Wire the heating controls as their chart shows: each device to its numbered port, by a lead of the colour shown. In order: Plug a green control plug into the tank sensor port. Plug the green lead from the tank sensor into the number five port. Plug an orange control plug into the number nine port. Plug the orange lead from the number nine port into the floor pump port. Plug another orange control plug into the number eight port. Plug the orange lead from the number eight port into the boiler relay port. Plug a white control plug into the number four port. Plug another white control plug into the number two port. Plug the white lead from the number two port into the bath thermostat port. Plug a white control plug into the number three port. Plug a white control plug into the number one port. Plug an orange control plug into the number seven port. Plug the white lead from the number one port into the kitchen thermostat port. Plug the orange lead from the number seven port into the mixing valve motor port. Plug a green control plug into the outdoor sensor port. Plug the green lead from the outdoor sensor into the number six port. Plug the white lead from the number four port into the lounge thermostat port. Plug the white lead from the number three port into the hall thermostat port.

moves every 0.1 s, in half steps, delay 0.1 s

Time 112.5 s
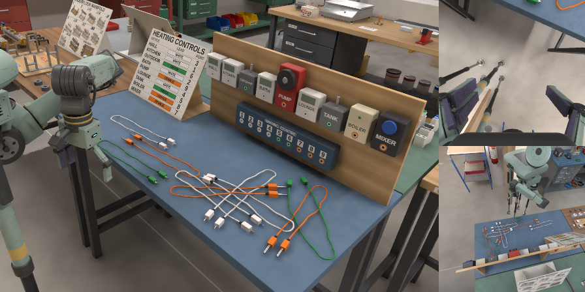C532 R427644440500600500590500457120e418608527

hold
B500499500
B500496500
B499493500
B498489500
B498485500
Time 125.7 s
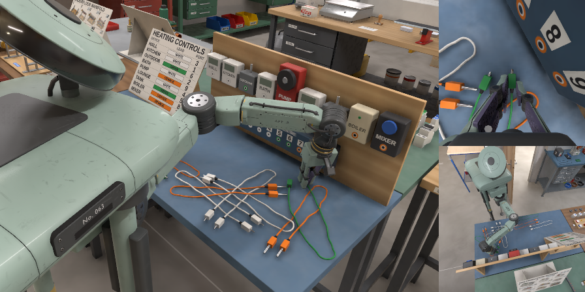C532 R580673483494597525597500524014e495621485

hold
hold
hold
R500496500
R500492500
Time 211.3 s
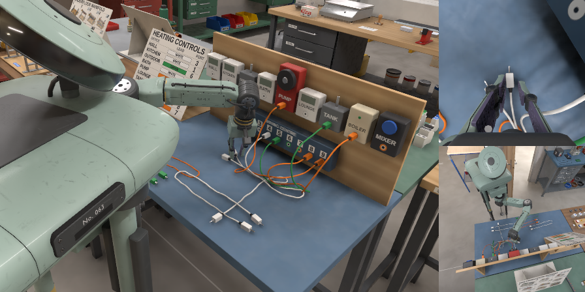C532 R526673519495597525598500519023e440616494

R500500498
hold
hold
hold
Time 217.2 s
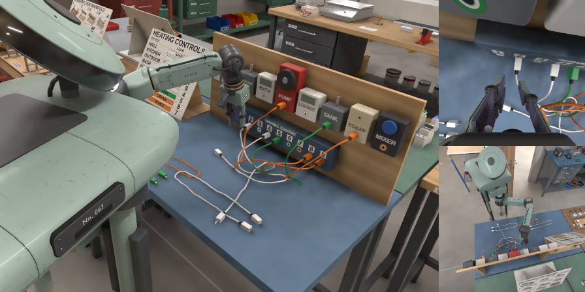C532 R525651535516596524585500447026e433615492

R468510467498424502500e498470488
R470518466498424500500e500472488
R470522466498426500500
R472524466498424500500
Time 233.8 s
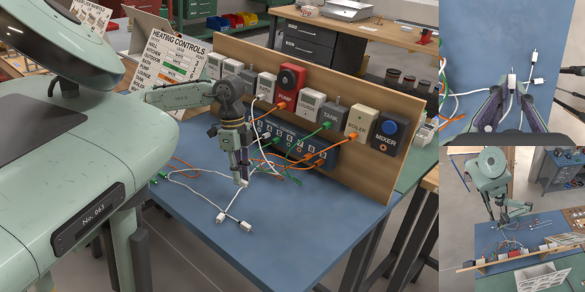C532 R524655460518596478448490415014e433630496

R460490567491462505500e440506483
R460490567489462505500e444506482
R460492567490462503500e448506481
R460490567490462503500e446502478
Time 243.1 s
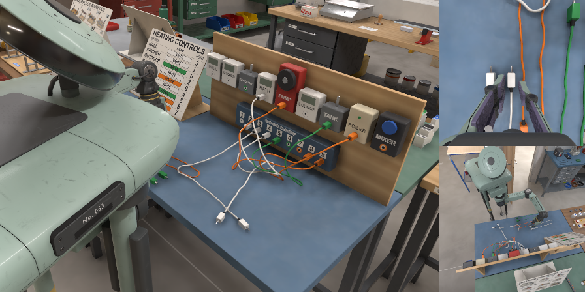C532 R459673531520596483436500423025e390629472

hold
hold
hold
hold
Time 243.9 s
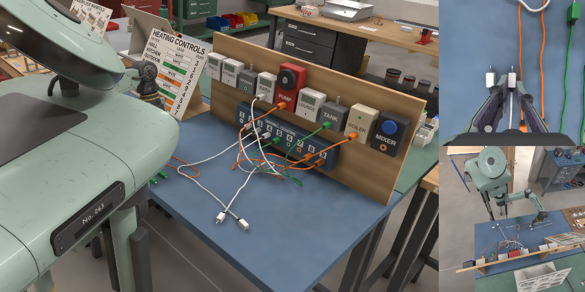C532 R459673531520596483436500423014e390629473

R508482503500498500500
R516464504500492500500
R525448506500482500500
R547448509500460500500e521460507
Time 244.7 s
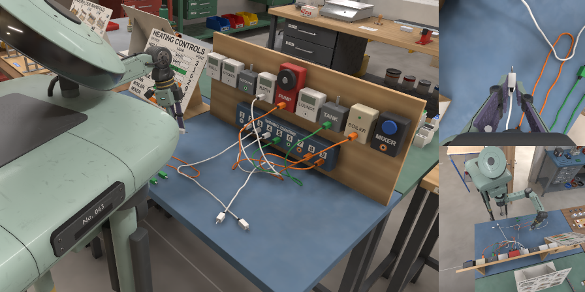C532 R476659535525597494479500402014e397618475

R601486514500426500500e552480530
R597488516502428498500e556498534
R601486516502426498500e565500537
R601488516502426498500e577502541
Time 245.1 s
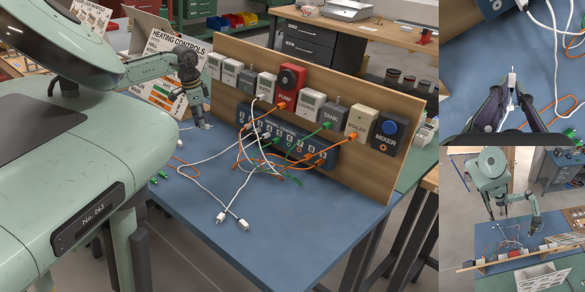C532 R498656538524597508532500405014e408613481

R595490515502430500500e582490534
R576500517500448500500e571490524
R554506518500470498500e555506522
R536510517500486498500e536522519
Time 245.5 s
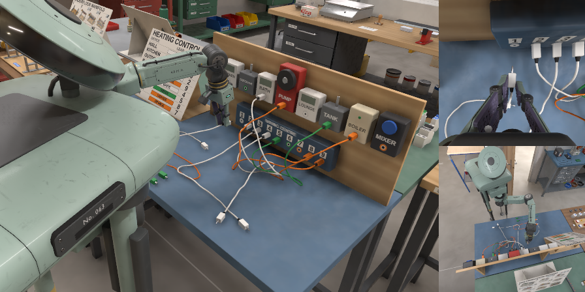C532 R516655541518597517569500427014e425612489

R524512514e524524515
R517508508
R511506508
R507502505
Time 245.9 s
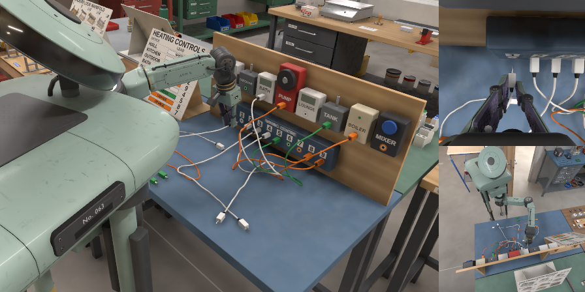C532 R521657544518597518571500430014e431616492

R504502503
hold
hold
hold
hold
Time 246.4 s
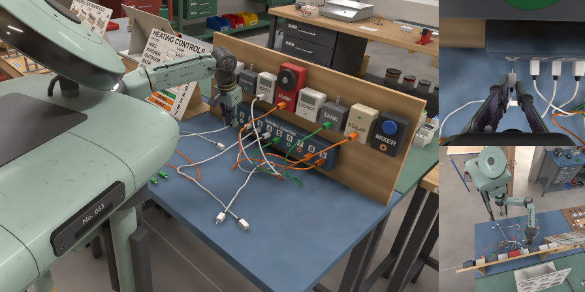C532 R521658545518597518571500430014e432616492

hold
R502500502
R503500505
R507500507502498500500
R509498509
R509498509
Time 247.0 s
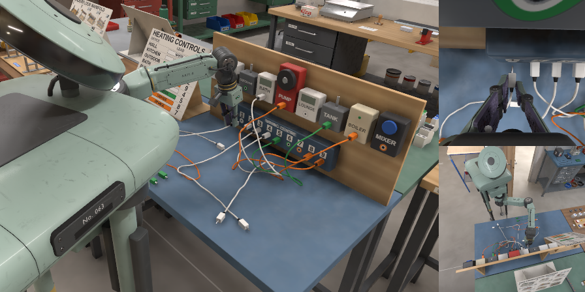C532 R522658545518597519572500430014e433616493

R511500510
R512502512
R512500512
R514500514
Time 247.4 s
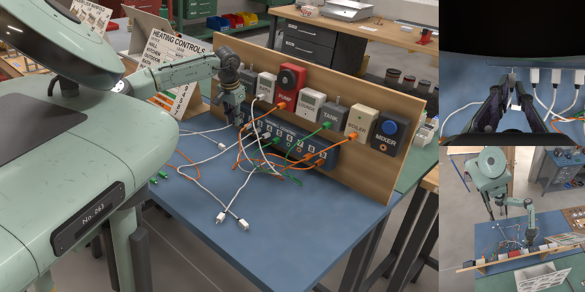C532 R524657547518597519572500431014e436616493

R514500514
R512502514
R509502509
R505502507
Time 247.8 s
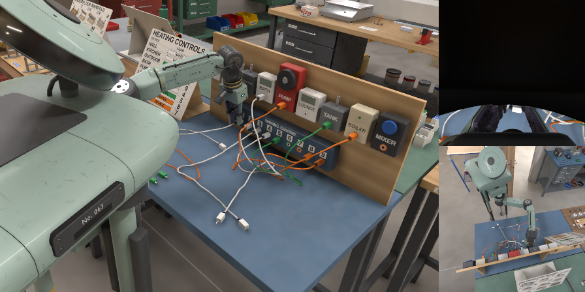C532 R526657549517597518572500430014e439617494

R503502505
R500502502
R498500500
R498500498
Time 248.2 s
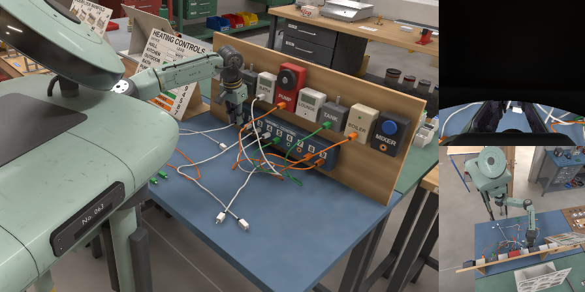C532 R526657549517597519572500430014e438617494

hold
hold
R498500500498500500515
R498500500498500500512
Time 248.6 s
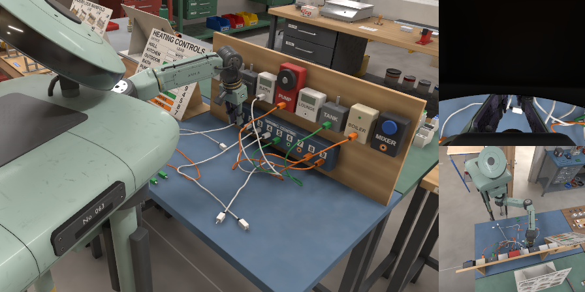C532 R526657549518596519572501431014e438617494

hold
hold
hold
hold
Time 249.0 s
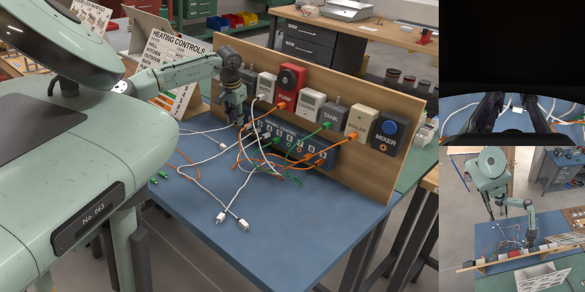C532 R526657549518597518572500431026e438617494

hold
R498498498
R489488490500498500500
R474474480500494500500e473478488
R461466474500478502500e466468481
R453466475495454503500
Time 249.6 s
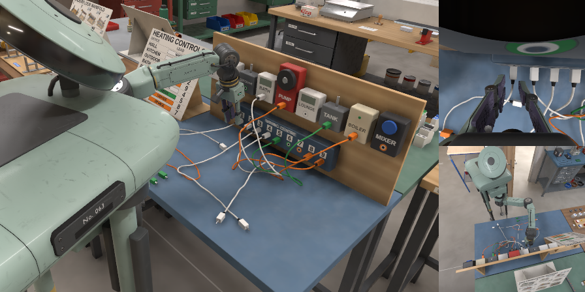C532 R522654546517597519575500433026e435615493

R450478483494438503500e481488491
R447490491492432503500e484498496
R444502496492428503496e485494494
R443506500492430503500e485488490
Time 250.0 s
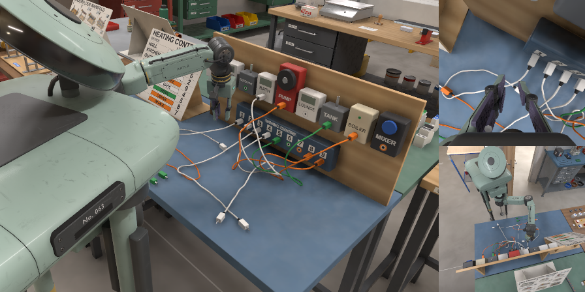C532 R511650543506598520596499473026e430611490

R441510502492430501500e485490492
R439512506492428501500e479492489
R443510504492430499500e481492491
R443510502492430497500e479494491
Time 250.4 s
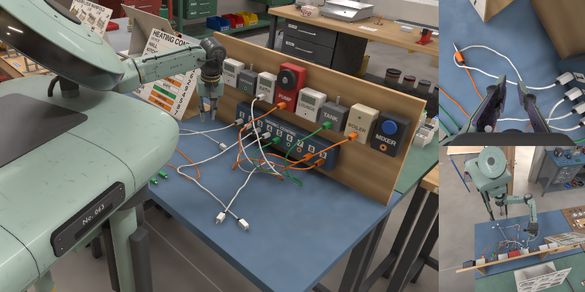C532 R498652543496599515597500525022e426609488

R443512502492428497500e475498490
R443512504492428497500e473500488
R443512504493430495500e471500488
R443512504495430493500e466500485
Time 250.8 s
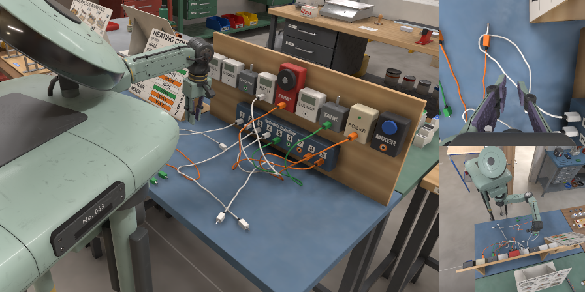C532 R486655544494600507571500570022e420609486

R447514503495428493500e468500485
R455516502497430494500e470502486
R465518503497434494500e472504486
R473522502499440494500e475504488
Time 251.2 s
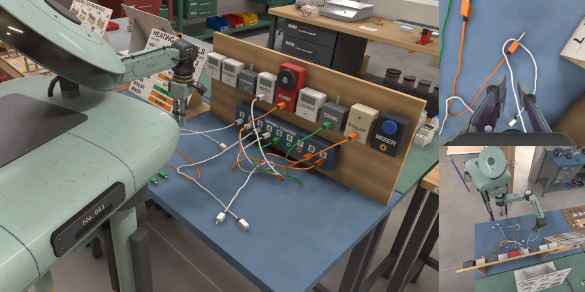C532 R476658545497600501526500596022e413609483

R484524500499454496500
R490522499500478498500
R494520499
R496516501
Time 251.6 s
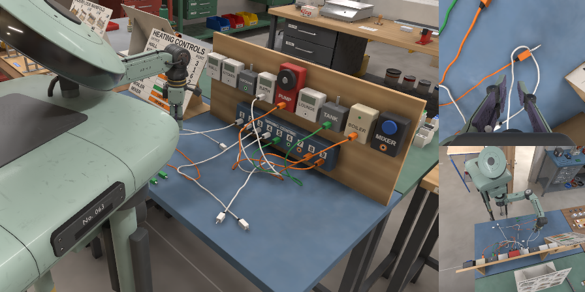C532 R472663545500600500500500600022e409610481

R498510502500500500500
hold
hold
R500500500
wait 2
R500506500
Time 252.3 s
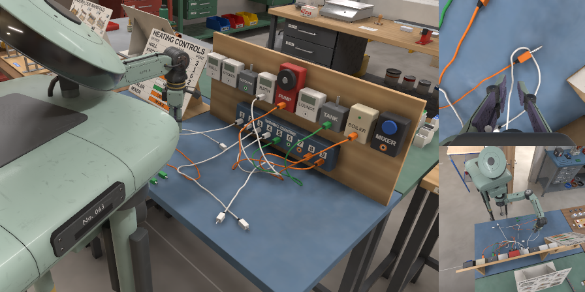C532 R472664545500600500500500600022e408611481

R500512500
R500524500
R500532500
R498530500
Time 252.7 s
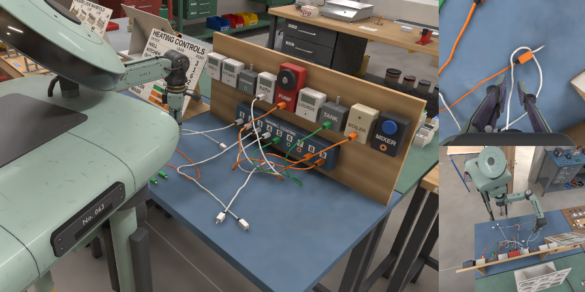C532 R472668545500600500500500600022e408613481

R500522500
R500512500
hold
hold
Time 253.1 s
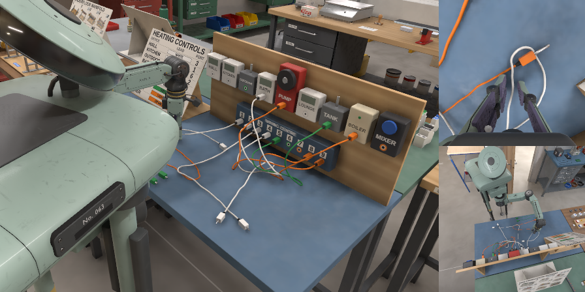C532 R472672545500600500500500600022e407615482

R500500500500500500478
hold
hold
hold
hold
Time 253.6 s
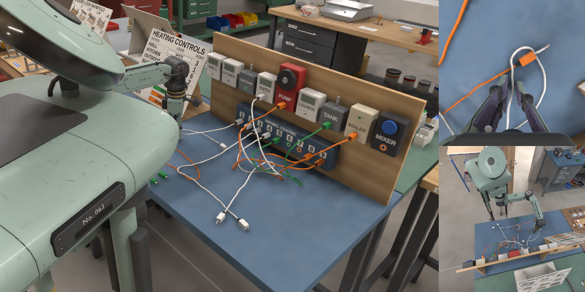C532 R472672545500600500500500600011e407615482

hold
hold
hold
hold
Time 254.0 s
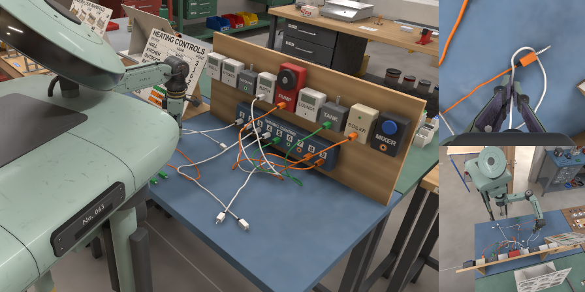C532 R472672545500600500500500600003e407615482

hold
R499492504e504490499
R501482508
R502472516
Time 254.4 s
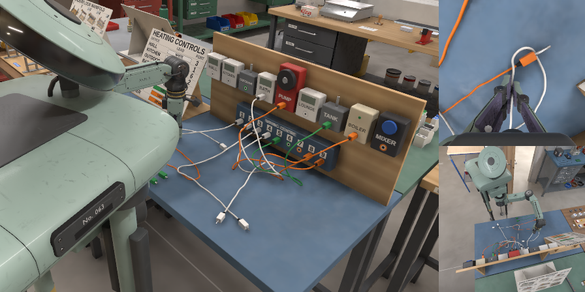C532 R472672545500600500500500600003e407615482

R500470526
R502476541
R503486551500502500500
R507504553500512500500
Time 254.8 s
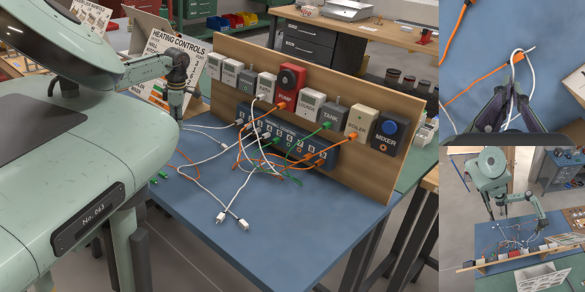C532 R472666551500600500500500600003e412613484

R509516552502522500500
R510520544502530500500e535516521
R509520534502532500500e526512514
R507514521502524500500
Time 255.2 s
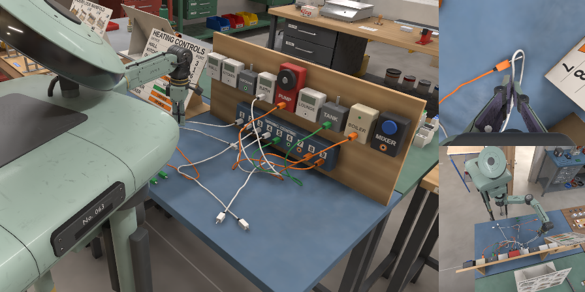C532 R474668561500600499514501599003e421617489

R504510513502516500500
R501504506500508500500
hold
hold
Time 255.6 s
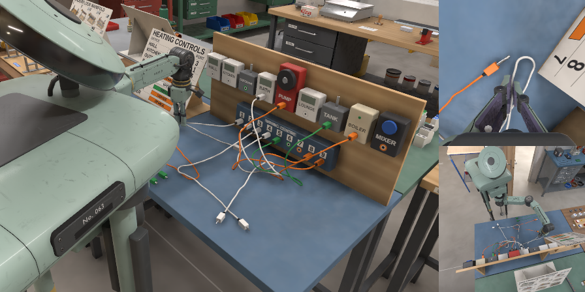C532 R475670565500600500527500596003e424619491

hold
R498506500
R500512500500500500523
R500512500
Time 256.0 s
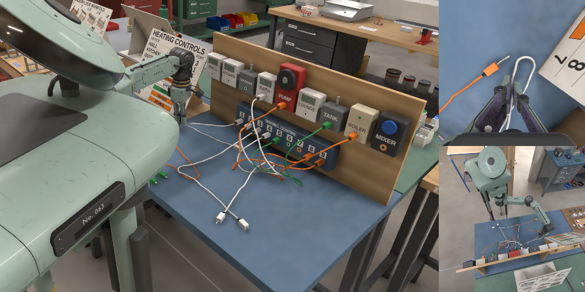C532 R475671564500600500527500596003e423619491

R500508500
hold
hold
R500494498
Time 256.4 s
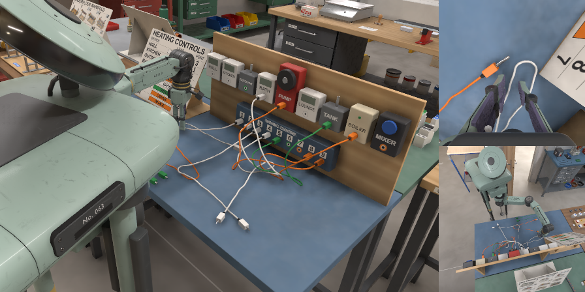C532 R475672565500600500527500596026e423620491

R498486498
R496468497
R495458495502504500500
R491468489502516502500
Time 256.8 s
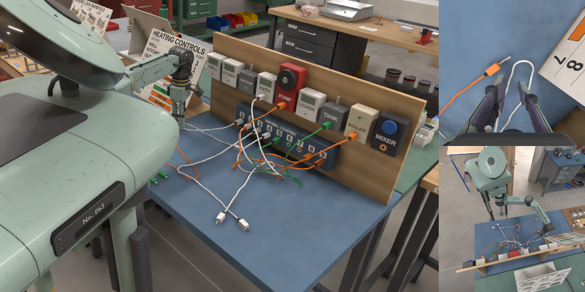C532 R474668564500600500527500596026e423619491

R486486486501528506500e487486490
R486498488503536510500e487486490
R490500488505538511500e486486488
R490502488505538509500
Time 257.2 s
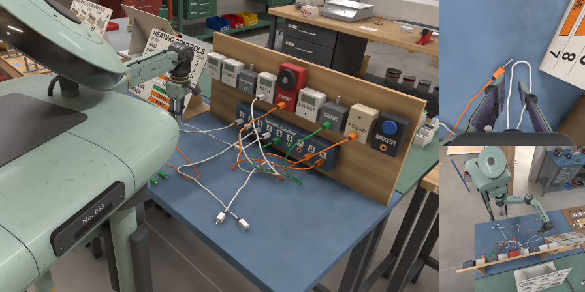C532 R472665561495600503547500588026e421615489

R490502488505536509500
R491500489507536507500
R490500488507538507500
R490500488507538507500
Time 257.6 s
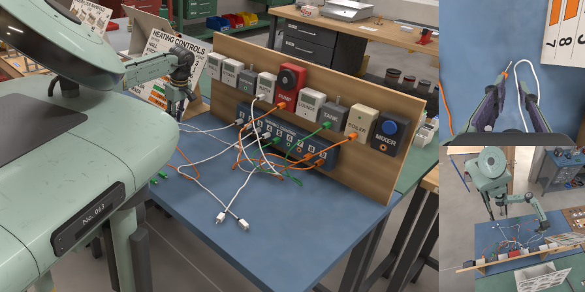C532 R470665559491599510569500572026e416614486

R490502488507538507500
R491502489509538507500e471490480
R489502490509536505500
R490500488508534503500
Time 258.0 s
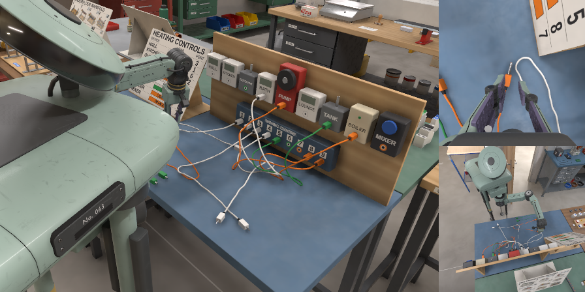C532 R467665556489598519587500550026e410613483

R491502489506530503500
R495502491504518503500
R497502495
hold
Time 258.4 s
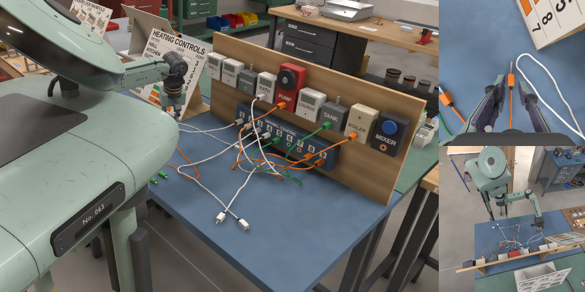C532 R466666554491597525594500534026e404613479

R498500500
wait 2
R500502500
R500506498
R500514498
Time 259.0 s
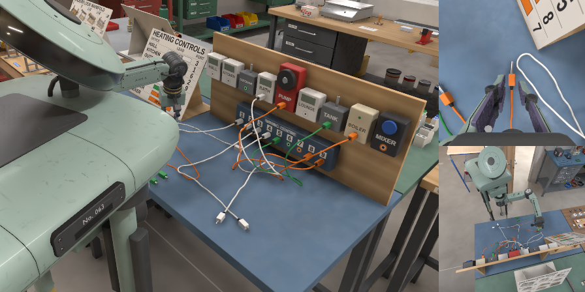C532 R466666554491597524594500534026e404613479

R498520498
R498524498
R498524498
R500522498e498504500
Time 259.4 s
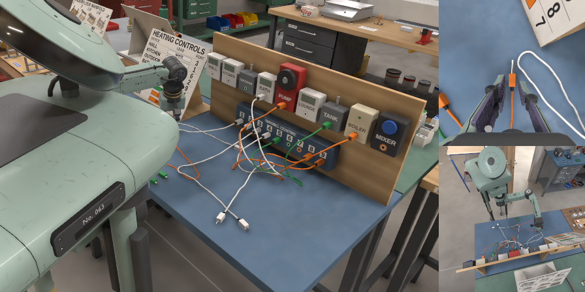C532 R465670554491597524594500535026e403615479

R500516500
R500506500
hold
R500500500500500500474
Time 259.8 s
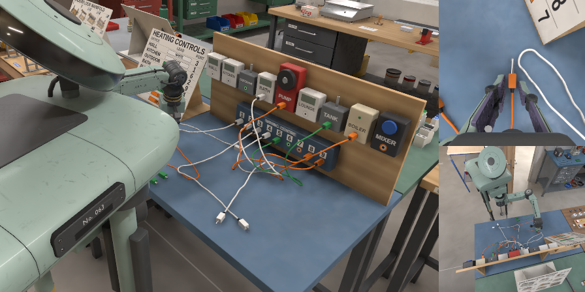C532 R465673554491597524594500534026e403616479

hold
hold
hold
hold
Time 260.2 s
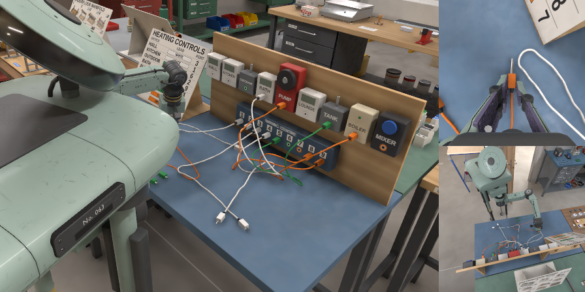C532 R465673554491597524594500534015e403616479

hold
hold
hold
hold
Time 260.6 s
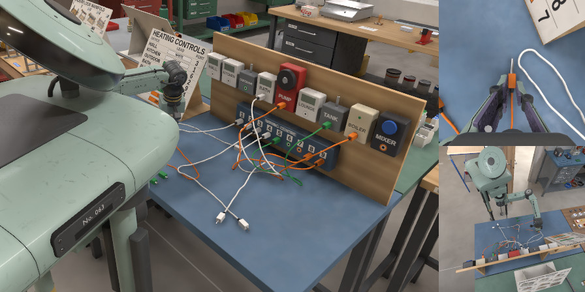C532 R465673554491597524594500534014e403616479

hold
R498488502
R495470503
R491438505
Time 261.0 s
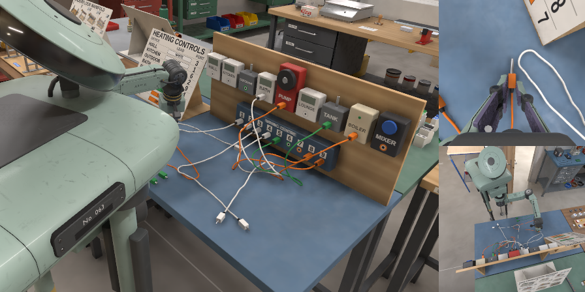C532 R465671554491597524594500534014e403616479

R487410506e505484497
R483396508e508484499
R482394510e517468496
R484394510e523456493
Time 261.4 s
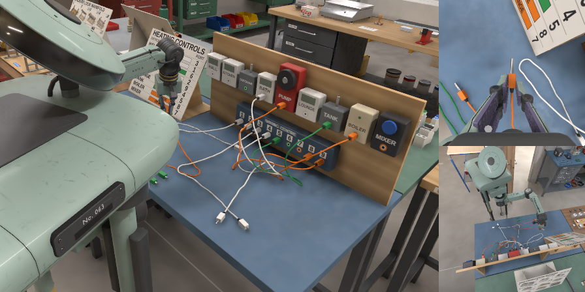C532 R462652555491597524594500534014e404612478

R485390508e527452494
R485394508e531454494
R485396508500502500500e533456495
R498408498500508500500e531462494
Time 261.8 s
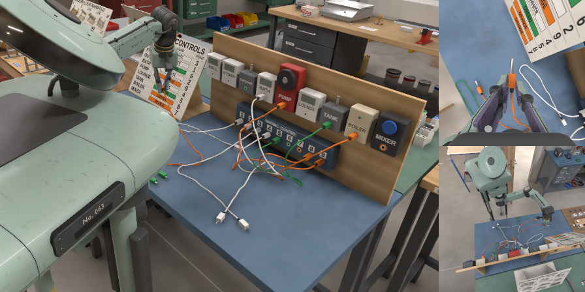C532 R459629557491597524594500534014e409603477

R517424482500516500500e523468491
R542456459502522502500e508480489
R567488443502524502500e495490489
R578508434500524500500e493496495
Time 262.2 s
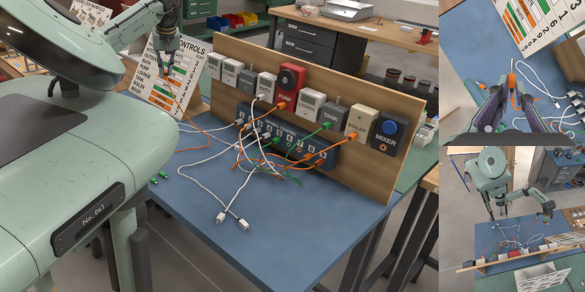C532 R464616551494596526598500522014e414596475

R581512428498526498500e496500499
R581514428498526498500e502502502
R585514427498526500500e509502505
R583514429498526500500e517514521
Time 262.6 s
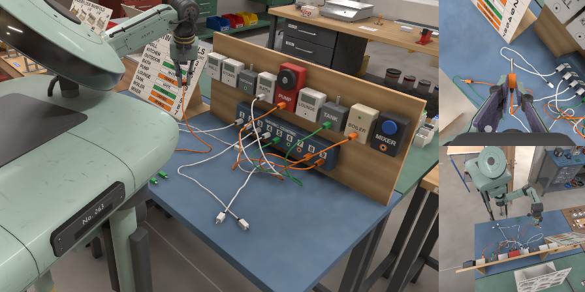C532 R482618536499596527600500503014e413595474

R583514429498526500500e522526529
R583514429498524500500
R585514427498526500500
R583514427500526500500e534498515
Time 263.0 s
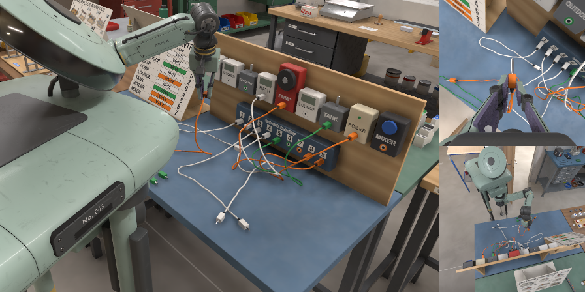C532 R500621521503596526599501485014e418598479

R583514427500526498500e539496513
R583514427500526498500e546496515
R583512429498526500500e551496513
R585512427498526500500e558500516
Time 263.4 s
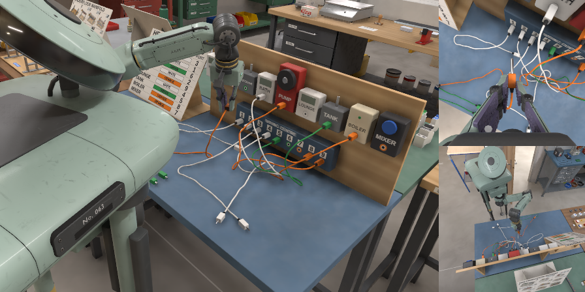C532 R517624506509596525594501466014e427598482

R585514429500526498500e571520528
R586518435500526498500e577526529
R590522448500526500500e578516519
R594534475500526500500e577516515
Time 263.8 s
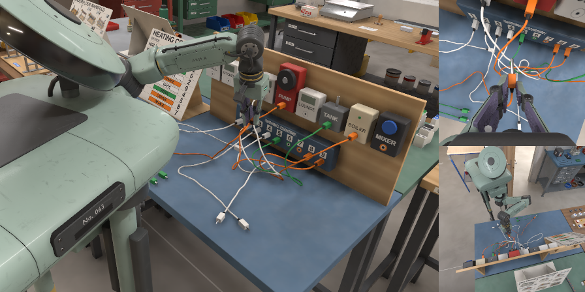C532 R536627491513596523586500449014e441600487

R594544505500526498500e571526514
R589556525498526498500e565536515
R581562529500522498500e557540514
R561566525500516498500e540540514
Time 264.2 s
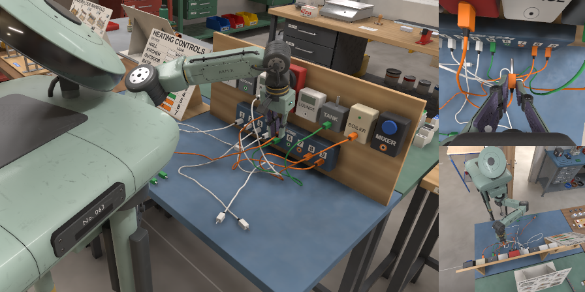C532 R555637492517597519575500434014e458605490

R542570518500512498500e522538513
R522566513e506532513
R509556507
R503544505
